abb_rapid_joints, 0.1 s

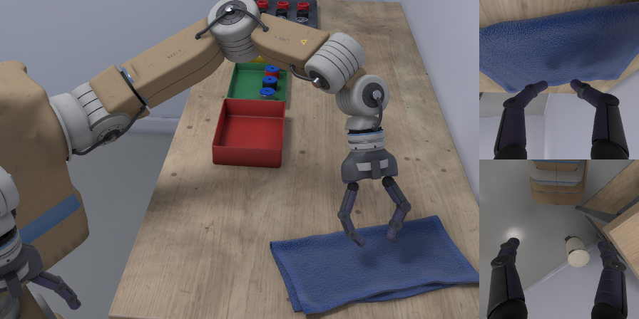R joints 128 -12 -87 90 -84 34 105, 283 22 968, 0 0 -100, 0 100 0, 126, tips 0 -74 146, 0 74 147. L joints -24 120 18 76 -51 37 -14, 470 550 965, 44 -20 -87, 51 86 6, 36, tips 0 27 146, 0 -26 146. Torso joints 390. Camera 851 -51 1603, -63 51 -58, 63 78 0
T_ROB_R: MoveAbsJ [128.5,-12.4,-87.4,90.2,-83.9,34.1,105.3], vmax, fine, tool0;
T_ROB_R: g_MoveTo 126.1;
T_ROB_R: Set_thumb [0.0,-74.4,146.1];
T_ROB_R: Set_index [0.0,73.6,146.7];
T_ROB_L: MoveAbsJ [-23.7,120.4,17.6,75.9,-50.6,36.9,-13.7], vmax, fine, tool0;
T_ROB_L: g_MoveTo 36.4;
T_ROB_L: Set_thumb [0.0,26.8,145.8];
T_ROB_L: Set_index [0.0,-26.2,146.3];
Set_torso [390.4];

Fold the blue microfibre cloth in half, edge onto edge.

T_ROB_R: MoveAbsJ [128.4,-12.3,-87.3,90.4,-83.9,34.1,105.3], vmax, fine, tool0;
T_ROB_L: MoveAbsJ [-26.2,120.1,17.9,72.0,-50.0,40.4,-12.5], vmax, fine, tool0;
T_ROB_L: g_MoveTo 36.3;
T_ROB_L: Set_thumb [0.0,27.5,145.8];
T_ROB_L: Set_index [0.0,-26.7,146.1];
